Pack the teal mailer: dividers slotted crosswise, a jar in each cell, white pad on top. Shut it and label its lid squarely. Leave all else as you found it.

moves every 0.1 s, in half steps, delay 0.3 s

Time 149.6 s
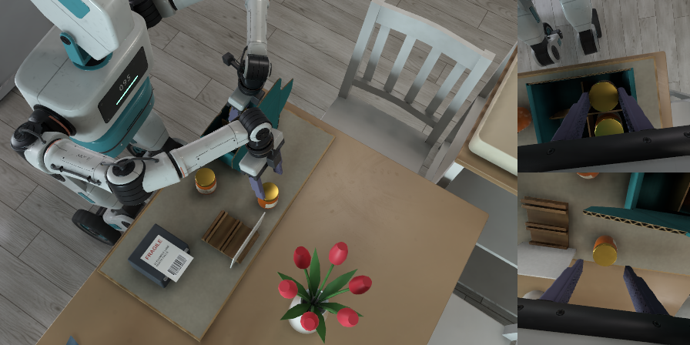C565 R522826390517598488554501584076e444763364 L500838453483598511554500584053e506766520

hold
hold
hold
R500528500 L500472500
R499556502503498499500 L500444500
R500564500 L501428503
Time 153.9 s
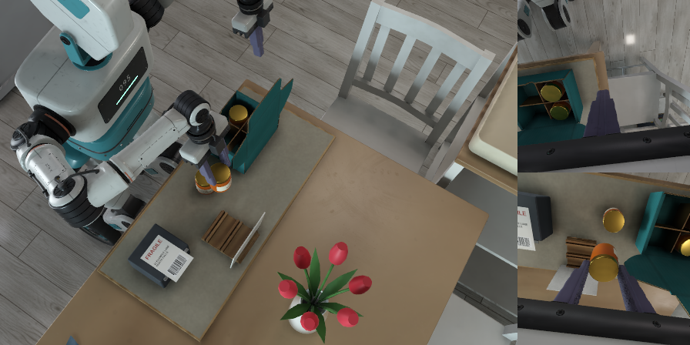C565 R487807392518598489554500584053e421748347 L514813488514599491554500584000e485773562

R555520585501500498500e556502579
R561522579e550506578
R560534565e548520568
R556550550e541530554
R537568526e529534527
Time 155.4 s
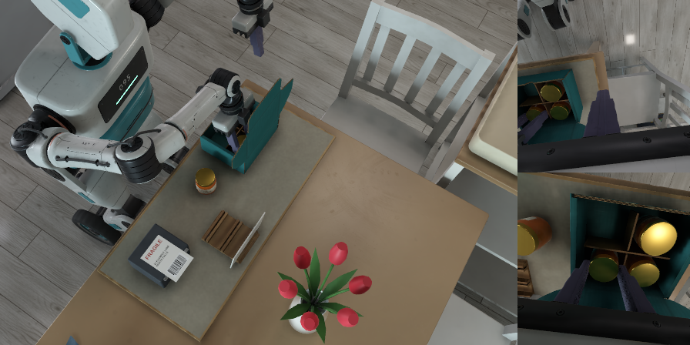C565 R504839427518598489554500584053e448760376 L514813488514599491554500584000e485773562

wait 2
R500474500
R500446500
R497432497
R491434491499500502513
R470458471
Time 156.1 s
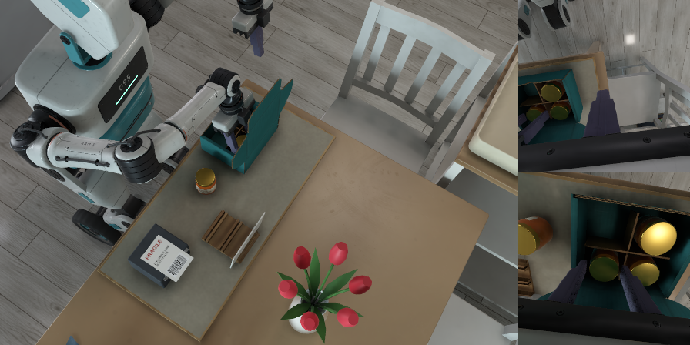C565 R504837427518598489554500584063e447759376 L514813488514599491554500584000e485773562

R447488447
R437502436e453484425
R435506435e448486427
R434506434
R435508435
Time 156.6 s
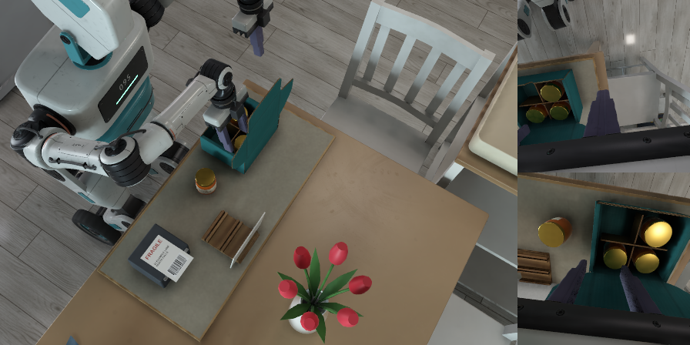C565 R497824421518598489554500584069e441752368 L514813488514599490554500584000e485773562

R446506446
R459504459
R478504477
R493502492
hold
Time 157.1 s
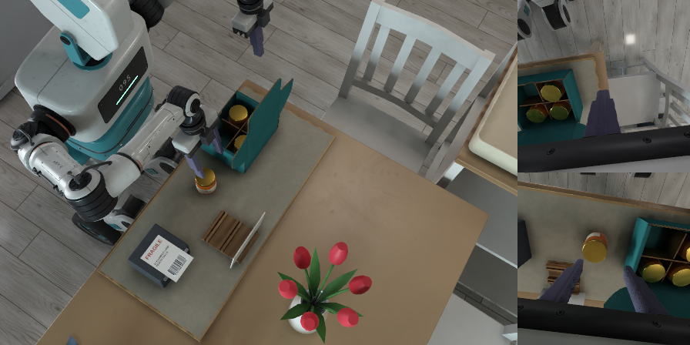C565 R480825404518598489554499584076e426751349 L514813488514598490554500584000e485773562

hold
R500528500
R500556500
R499564502e516522499
R499556502e513518500
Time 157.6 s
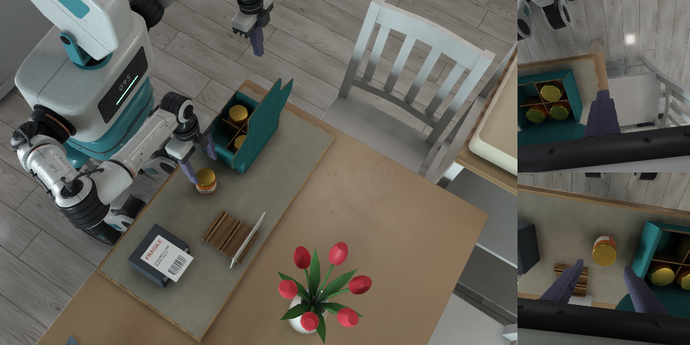C565 R477825401518598489554500584076e424751347 L514813488514599490554500584000e485773562

R500532500e507512499
R500510500e502504501
hold
R500500500500500500466
hold
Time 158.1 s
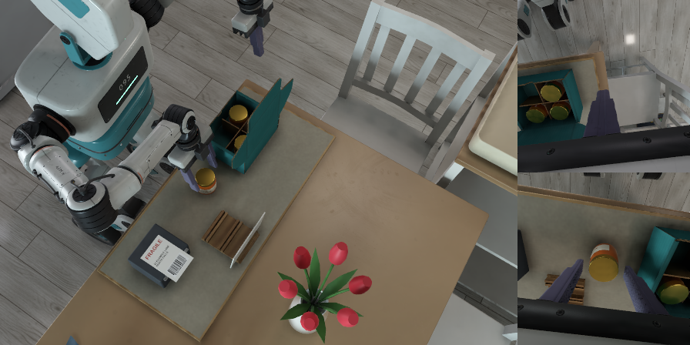C565 R477839401517598488554500584076e427757346 L514813488514599491554500584000e485773562

hold
hold
hold
hold
R500494500
R500472500
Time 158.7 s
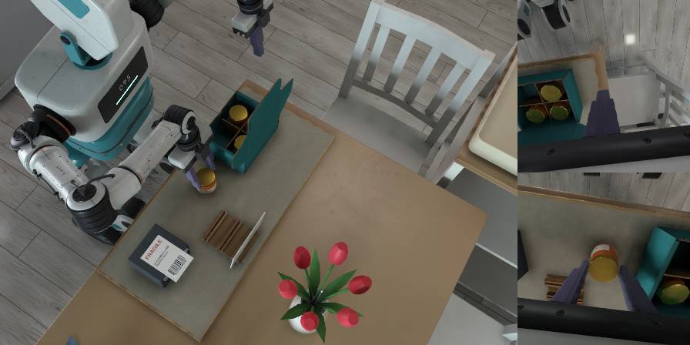C565 R477839401517598488554500584053e427757346 L514813488514599491554500584000e485773562

R500444500
R500420500
R500412500
R500422500
R500440500e487474509
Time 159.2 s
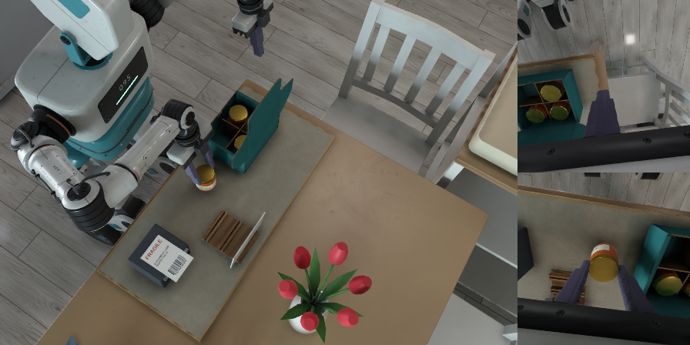C565 R477831401517598489554500584053e426754346 L514813488514599491554500584000e485773562

R502466501e492482507
R502488501500500500500e498494504
Re500498500
hold
R500500504
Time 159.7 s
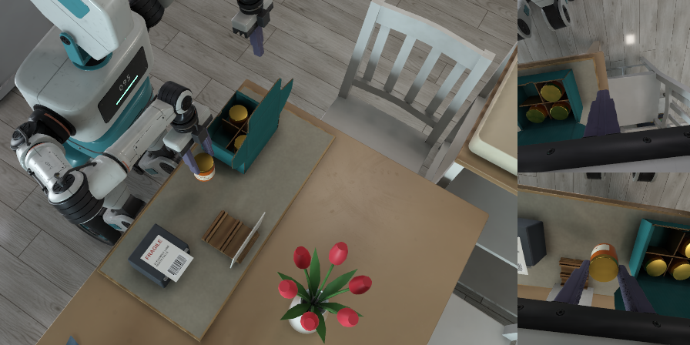C565 R477815401517598489554500584053e421747348 L514813488514599491554500584000e485773562

R508498530
R519494559
R527494581
R531494591
R531492596e544488582
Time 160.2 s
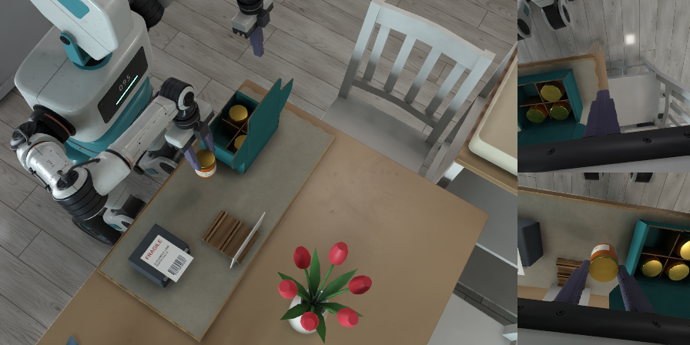C565 R479815405517598489554500584053e423747350 L514813488514599491554500584000e485773562

R530494593e538490584
R526512582
R521532565
R513558535
R504574511
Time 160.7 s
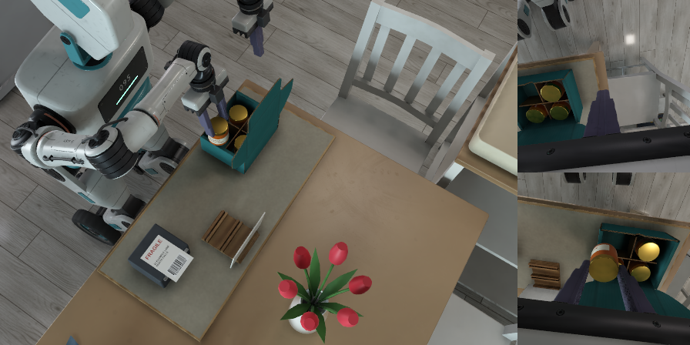C565 R487814430517598488554501584053e437744371 L514813488514599491554500584000e485773562

R500580500
R498570499
R498552499
R498534499500500500510
R500516500
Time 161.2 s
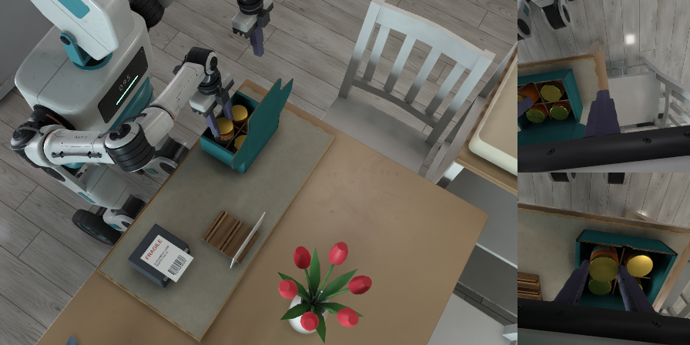C565 R489832437517598489554500584053e444751379 L514813488514599491554500584000e485773562

hold
hold
hold
hold
hold
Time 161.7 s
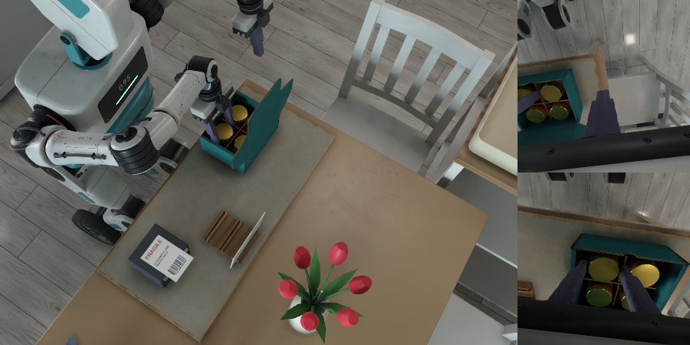C565 R489839437517598489554500584063e446755379 L514813488514598491554500584000e485773562

hold
R501470498e489480499
R502440496501500498500
R500426487506504496500
R498430471511512494463
R495450440521524492500
R490474416534534489500
R492488404538536489500
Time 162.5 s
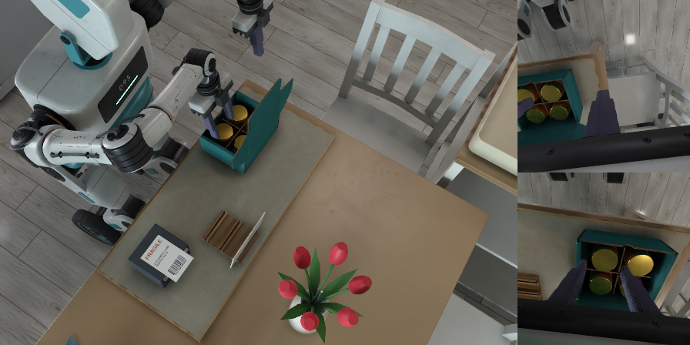C565 R489828436519598490555498583063e442750376 L514813488514598490554500584000e485773562

R490492403537534491500e409532378
R492494404536534494500
R492496402537534497500
R492502402538532498500
R492504402538530500500
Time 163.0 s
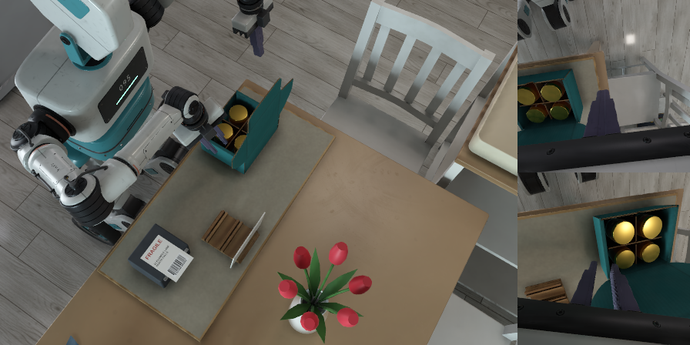C565 R487820414529595512574470560026e423752345 L514813488514598490554500584000e485773562

R495504401537530502500
R498506400538530504500
R497510402540528505500e426548479
R499512402541526506500e438542487
R503514402542526509500e459536492
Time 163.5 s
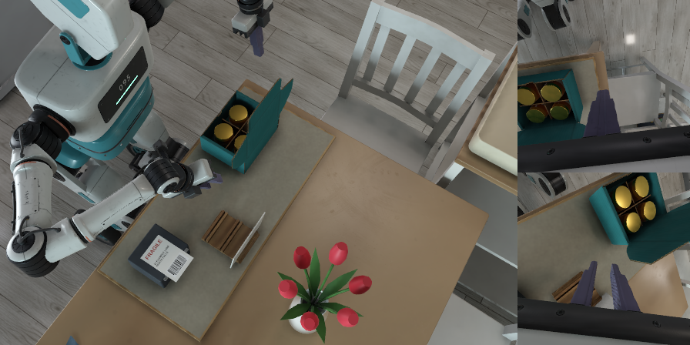C565 R485820387538586536586454520026e395770325 L514813488514598490554500584000e485773562

R507518404545526512500
R510522406549526514500
R516522408550524516500
R524524414551522519500
R531526424553520520500
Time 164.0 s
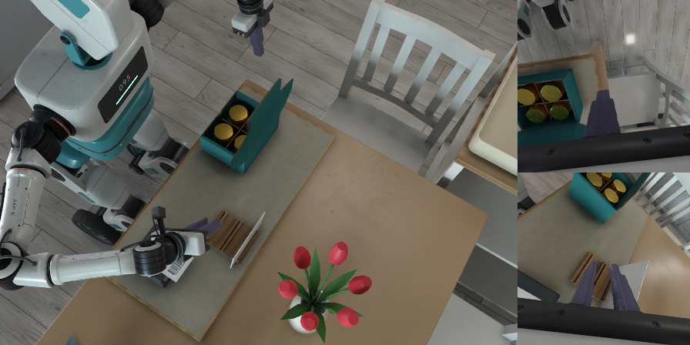C565 R485824359544569558590461479026e380781321 L514813488514598490554500584000e485773562

R532526435548518520500
R531524448540514518500
R521514470525508512500
R509504491509504504500
R503500499
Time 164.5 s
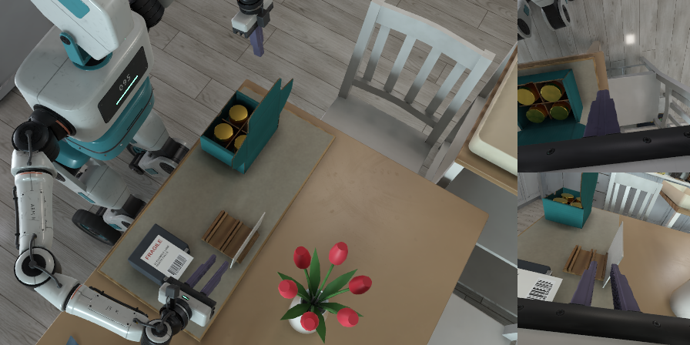C565 R491830337547544577586495450026e395792323 L514813488514598491554500584000e485773562

hold
hold
R511506514500500504500
R522516530503500508500
R526520539503500508500
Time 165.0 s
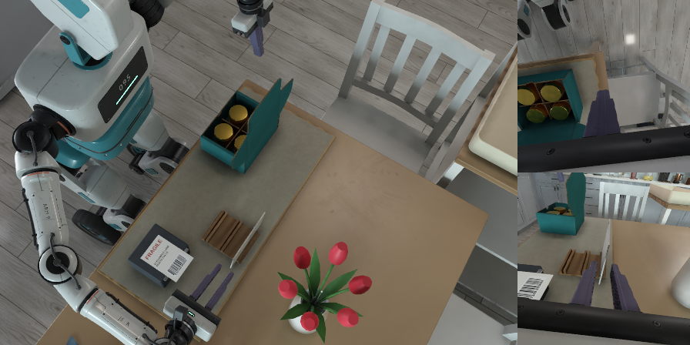C565 R494832333548537579584505446026e403795325 L514813488514598491554500584000e485773562

R524518538
R514512526
hold
R500500500
R500498500500500500474
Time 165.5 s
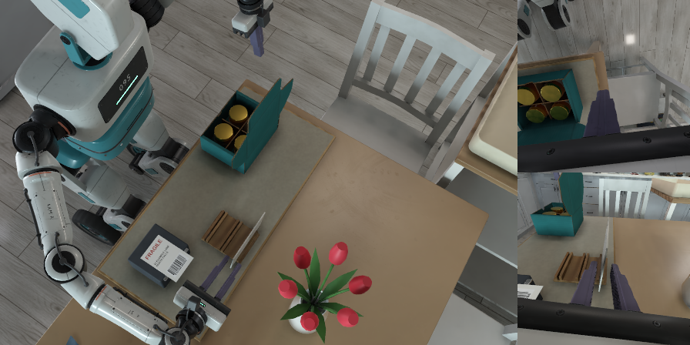C565 R499836342546538580584510447026e405797326 L514813488514599491554500584000e485773562

hold
hold
hold
hold
hold
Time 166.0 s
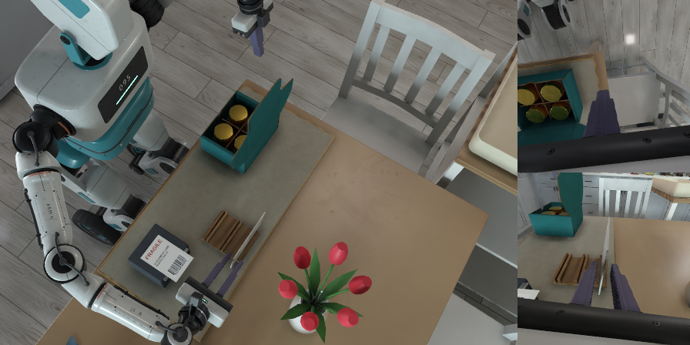C565 R500836342546538580584510447026e405797326 L514813488514599491554500584000e485773562

hold
R503482499
R503460497
R503450497e499470497
R503452497
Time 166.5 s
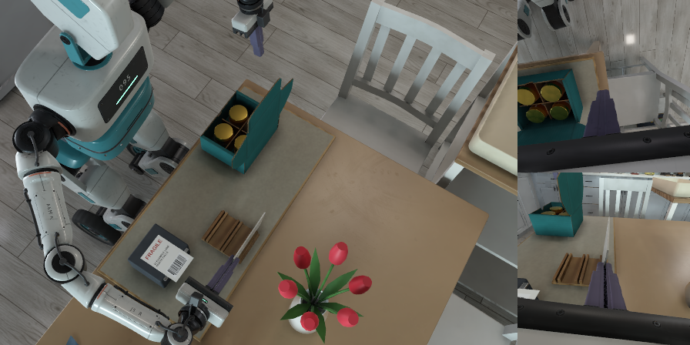C565 R500836342546538580584510447002e405797326 L514813488514599491554500584000e485773562

R503468497
hold
hold
hold
hold
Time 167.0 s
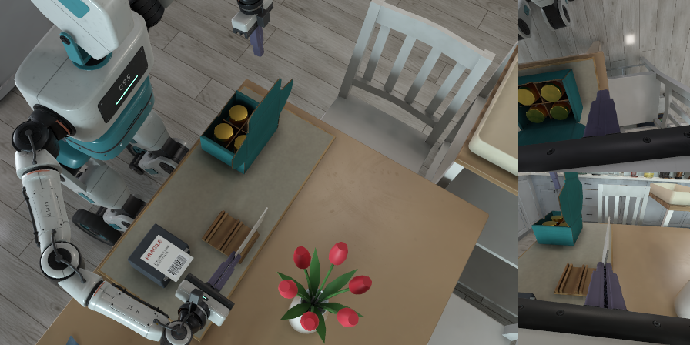C565 R501825341546538580584510446002e405791326 L514813488514598491554500584000e485773562

R475490517508502510500 L500512471500482500500e513480482
R447478535518506524500 L502526439500462500500
R425472543524506533500 L502532419500452500500
R417472552526506539500 L503538413500448500500
R414474557526504543500 L504536420500452500500
R412480561526504543500 L501526436498460499500
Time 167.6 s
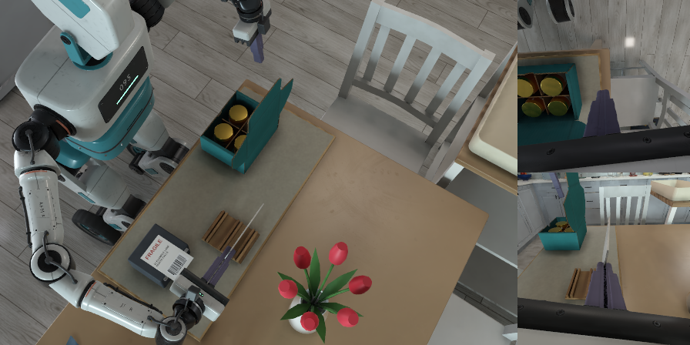C565 R495823345545537581581520446002e398790323 L514816482516599493542500591000e488769557

R414488566526504543500e428490500 L501514465496478498500e513490471
R423494572526504545500 L501506489498494499500e502492492
R445496585525502547500
R470500594523502546500
R499500598521502545500
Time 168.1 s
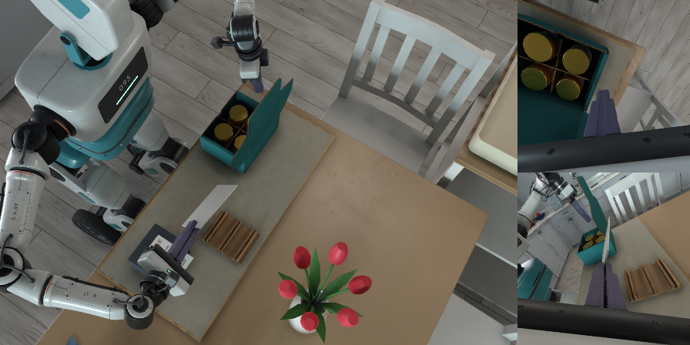C565 R470817363536531588559566453002e372787321 L515824464517598499504500600000e498762539

R521498598521502545500
R538498595519502544500
R546498592517502543500e578488503
R549498589516502542500
R553500586513502539500
